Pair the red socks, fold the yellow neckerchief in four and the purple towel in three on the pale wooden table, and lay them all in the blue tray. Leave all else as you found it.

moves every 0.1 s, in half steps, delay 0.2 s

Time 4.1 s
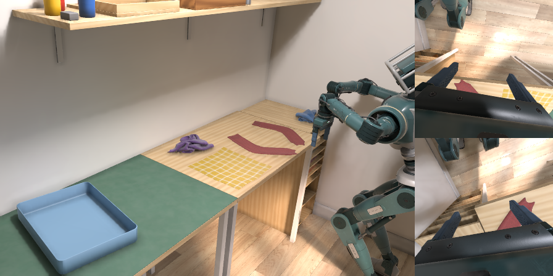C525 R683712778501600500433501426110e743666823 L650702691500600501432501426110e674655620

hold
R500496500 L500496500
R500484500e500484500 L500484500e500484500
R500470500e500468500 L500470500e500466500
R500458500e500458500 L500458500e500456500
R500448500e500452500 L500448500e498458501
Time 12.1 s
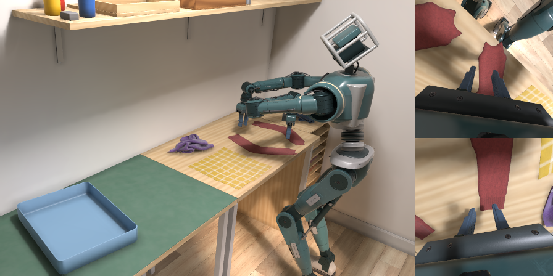C525 R563722772496600495433493426036e637657797 L623722743499600493481493402036e567666696

R500536500 L499536498
R500534500 L500534500
R500532500 L500532500
R500530500 L500528500e504506503
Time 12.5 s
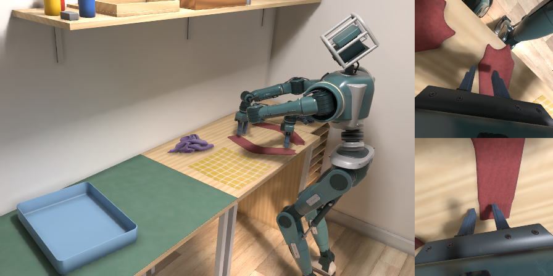C525 R563734772495600495433493426036e637663794 L623734742499600493481493402036e569672695

R500518500 L502518499
hold
hold
R495510494 L500512491
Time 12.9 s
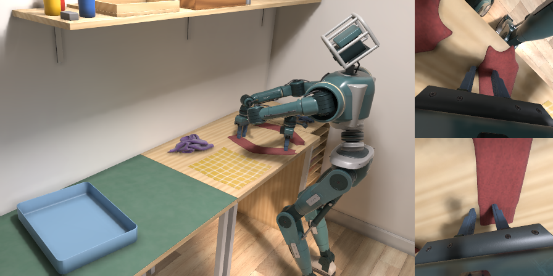C525 R563738772495600495433493426037e636665792 L623738743499600495481495402035e569673694

R489508487498500501463 L498508483496500500465
R485506483 L497508477
R481506480 L496508473
R488506484 L497506479
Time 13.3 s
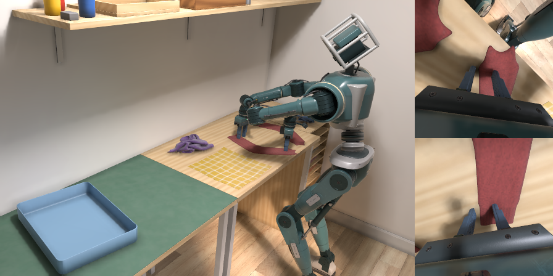C525 R563738772497600496433495426038e636665790 L623738742499600495481495402035e569673693

R492506488 L497506490
hold
R496502493 L497504499500500500500
R499480498501500497500 L498482501504500500500
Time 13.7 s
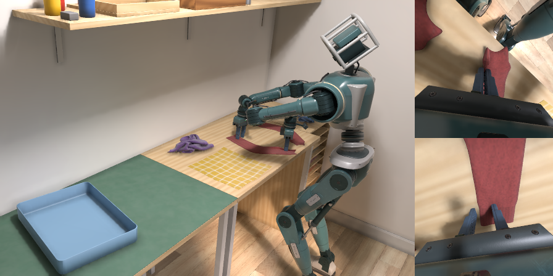C525 R561738770496600496433495426029e634665787 L623738739499600494481494402003e568673692

R502454504505500496500 L498456501506500499500
R502436504506500495500 L500438504510500497500
R505430506508502494500 L502432508510500497500
R512414512509500491500 L504414518511500495500
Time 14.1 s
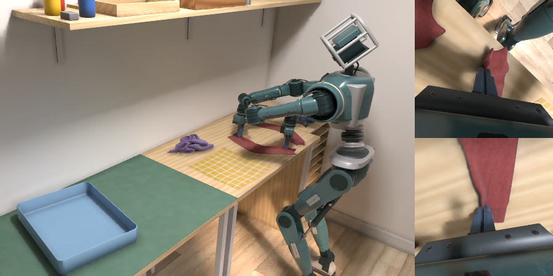C525 R560733769497600497433496426003e634663788 L622733739499600496481496402002e567671691

R520398523511500490500 L507398528512500492500e489450510
R531394536513500489500 L514394538513504491500e491446518
R542402549514498487500 L523402547515512490500
R558432568511496486500 L536430556516522492500
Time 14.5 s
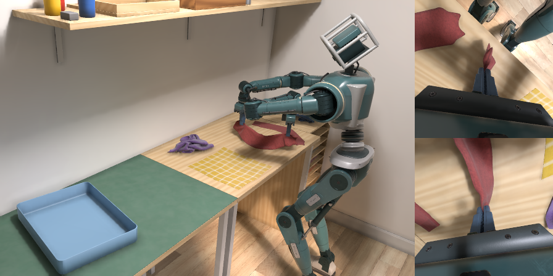C525 R563714772503600504433505426003e633652792 L623714742503600505481505402002e564662691

R569460586509496487500 L547460564515528495500
R576482596507496488500 L556484568513534496500
R576496596505494488500 L559496565514536497500
R577502598505494488500 L559500562516538497500
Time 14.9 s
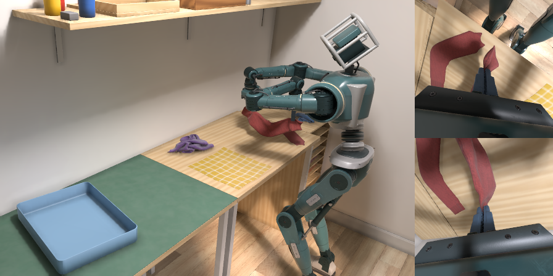C525 R575698787512598513435518426003e640642804 L631698754510598515467518407002e566655700

R578502600506494486500 L560500564516538497500
R579500597506494486500 L559502565514536497500
R577500598505494488500 L558502563514536497500
R577502598505494488500 L559500562514538497500
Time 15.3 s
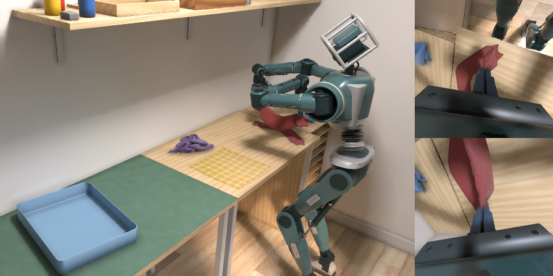C525 R592697809520596518441527424003e654641819 L644697769518596522443528423002e574657712

R576502596507494488500 L559500560515536499500e541498542
R570500588505494488500 L554500556514534497500e537500535
R562498581506496490500 L547498550514530497500e535502530
R548500561505496493500 L536498538510524497500
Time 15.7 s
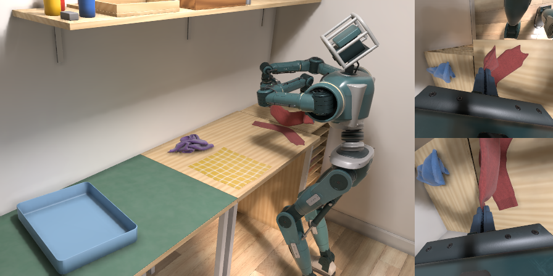C525 R609698830527593523447535423003e669640829 L657698782526593525425536445002e584657723

R531500540502498495500 L524500526506516499500
R514500520 L511500513
R504500505502500499500 L504500503502502499500
R500500500
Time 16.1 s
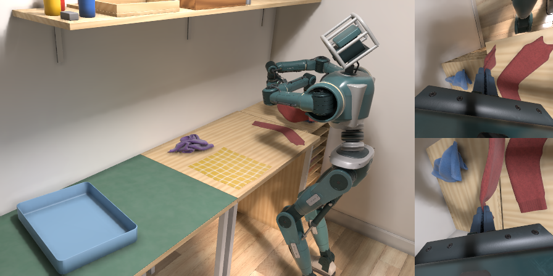C525 R620698844532591527451540422003e678639833 L665697791532591527417540462002e590658729

hold
hold
hold
hold
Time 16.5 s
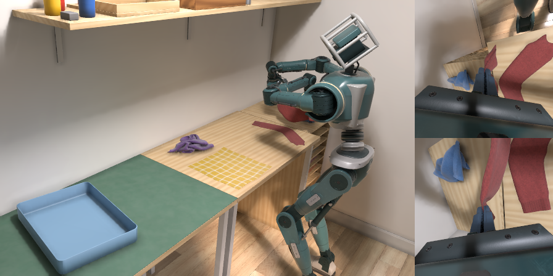C525 R621697845532591527452541422003e678639833 L666697792532590528416541464002e591658729

hold
hold
hold
hold
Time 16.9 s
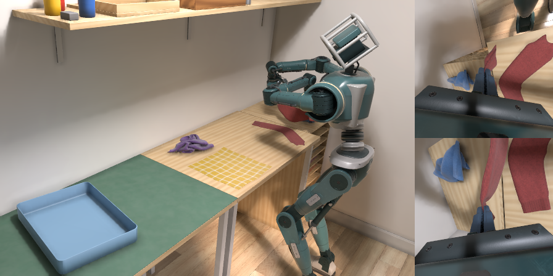C525 R621697845532591527452540422003e678639833 L666697792532590528416541463002e591658729

hold
hold
hold
hold
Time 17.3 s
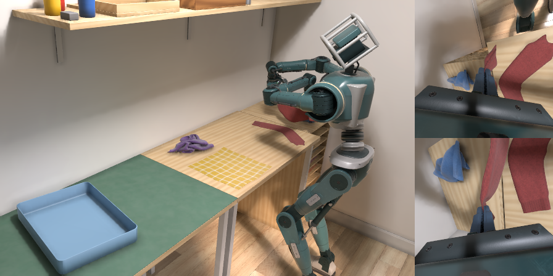C525 R620698845532591527452540422003e678639833 L666697792532591528416541463002e591658729

hold
R500504500 L500506500
R496530497 L496530497
R492556493501500497500 L490556494502500499500
R479564484 L479562484
R467558474502498499500 L469558473502500499500
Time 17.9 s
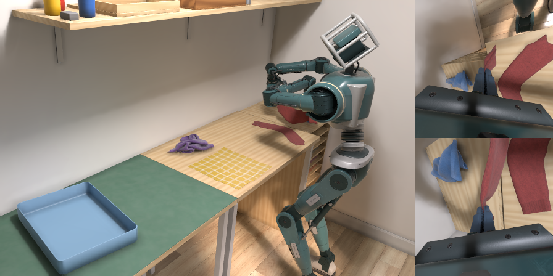C525 R620702845532591527452541423003e677640833 L665702791532590528417541463002e590660728

R461552466504498498500 L461552466501500497500
R457548463 L457548463501500497500e460522450
R456546464502500499500 L455548462
R456546464501500497500 L455548462502500499500
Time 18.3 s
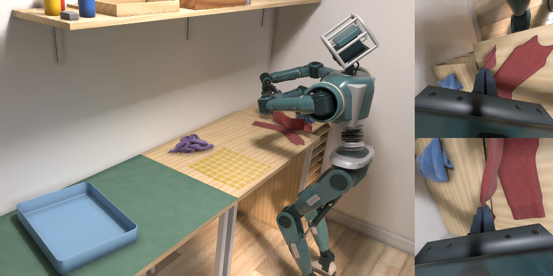C525 R613715838534589529453543423003e669647829 L658714785534590529417543464002e585667720

R456546464501500497500 L457546463
R457546463502500499500 L457546463502502499500
R464542467 L462542468
R469538473502500499500 L469538473499500498500
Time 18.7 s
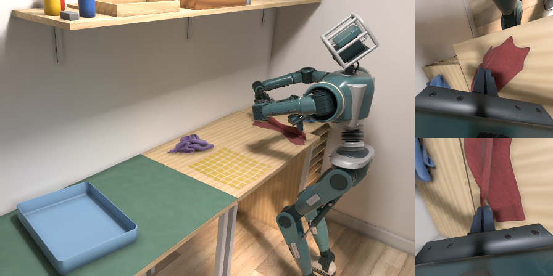C525 R603725830536589530453544423003e657653821 L648725777535589530418544464002e577672708

R475534481 L475534481
R481528485 L480528486
R489516492 L488518490
hold
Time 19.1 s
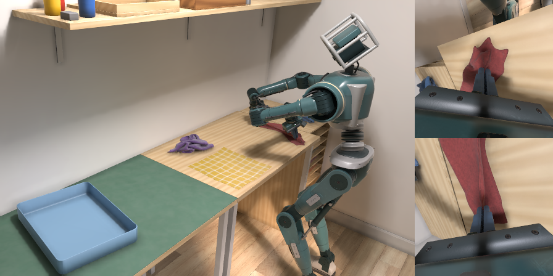C525 R597733825536588530453545424003e648659812 L642733772536588530418545465002e573676699

hold
hold
R504498503500500500516 L504498503502500499517
R503496505498500501500 L505494502501500502500
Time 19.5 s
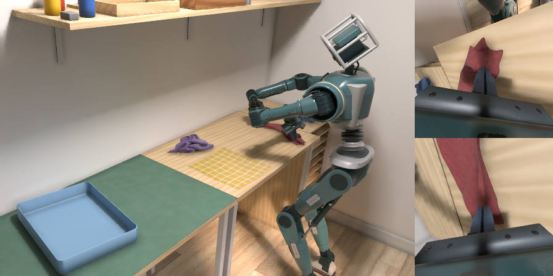C525 R596734824536588530453545424003e647660810 L641734771536588530418545465002e573677697

R488492493495500507500 L491490491495500507500e493480508
R473488477490500512500 L474488479490500512500
R471480472487500515500 L469482473487500515500
R472470476486500518500 L470472475484500517500
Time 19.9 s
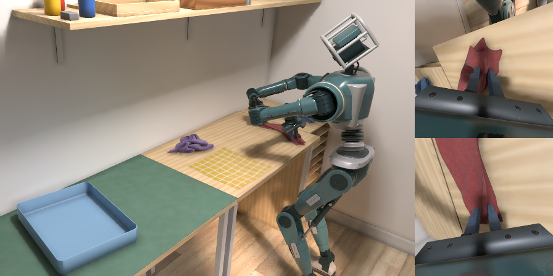C525 R594733823533590528452541423019e648660811 L640733769533590528417541464019e572675698

R482444486482506522500 L470442479481504520500
R494426496481516525526 L467420478481512525500
R502440508489534519500 L441436462486526520500
R503470512495550509500 L412464443493540512500e462448441
